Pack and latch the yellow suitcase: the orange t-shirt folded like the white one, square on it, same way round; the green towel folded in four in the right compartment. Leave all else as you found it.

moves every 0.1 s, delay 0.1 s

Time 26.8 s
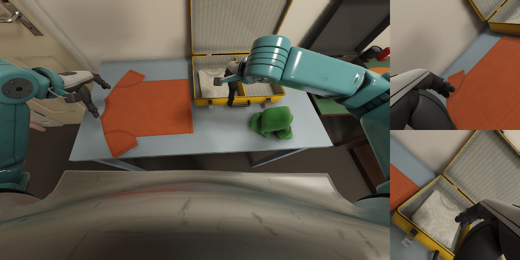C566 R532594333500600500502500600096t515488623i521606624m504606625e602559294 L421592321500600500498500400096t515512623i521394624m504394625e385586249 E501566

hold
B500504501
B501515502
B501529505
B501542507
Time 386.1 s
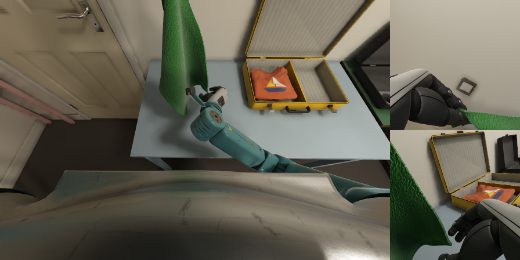C566 R513604338464562570589500546032t515523624i521570626m504571625e566606262 L488517343466583545500547412000t515460626i523447627m504451626e431496302 E501566

Rt500505500i500494500m500495500
hold
Rt500505500i500494500m500495500
Rt500504500i500494500m500495500
Rt500504500i500494500m500495500
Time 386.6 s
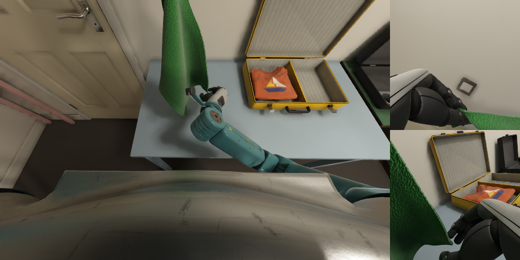C566 R513604337464562570589500546022t515528624i521564626m504566625e566606262 L488517343466583545500547412000t515460626i523447627m504451626e431496302 E501566

Rt500504500i500493499m500495500
Rt500504500i500493499m500495500
Rt500504500i500494500m500495500
Rt500504500i500496500m500495500
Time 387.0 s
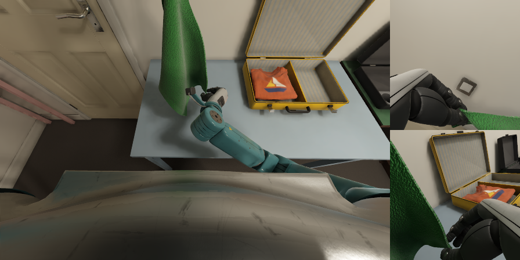C566 R513604337464562570589500546010t515533624i521556625m504560625e566606262 L488517343466583545500547412000t515460626i523447627m504451626e431496302 E501566

Rt500504500i500495500m500495500
Rt500504500i500495499m500495500
Rt500505500i500494499m500494500
Rt500507500m500494500
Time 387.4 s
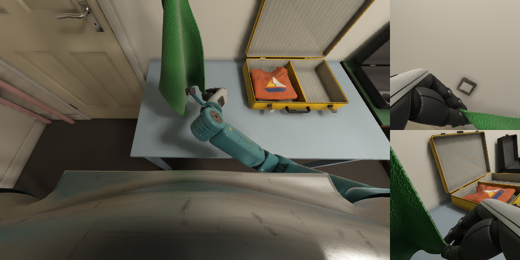C566 R513605337464562570589500546002t515535625i522552626m504553626e566606262 L488517343466583545500547412000t515460626i523447627m504451626e431496302 E501566

Rt500503499i499497499m500499499
Rt500510497i499492497m500498498
Rt501515495i498488496m501496498
Rt502518494i498486495m501495498
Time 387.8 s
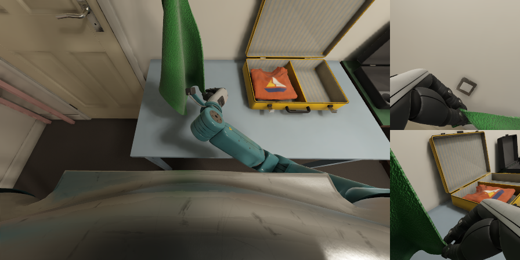C566 R513604337464562570589500546000t515536625i522552626m504549625e566606262 L488517343466583545500547412000t515460626i523447627m504451626e431496302 E501566

hold
hold
Rt502518494
Rm500499500
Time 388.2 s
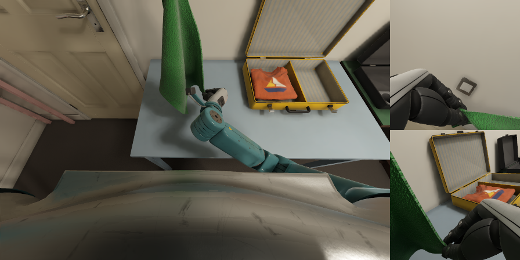C566 R513604337464562570589500546000t515536625i521551626m505545623e566606262 L488517343466583545500547412000t515460626i523447627m504451626e431496302 E501566

hold
hold
hold
hold
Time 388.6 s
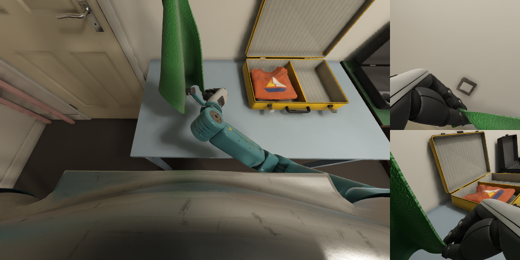C566 R513604337464562570589500546000t515536625i521551626m505545624e566606262 L488517343466583545500547412000t515460626i523447627m504451626e431496302 E501566

hold
hold
hold
hold
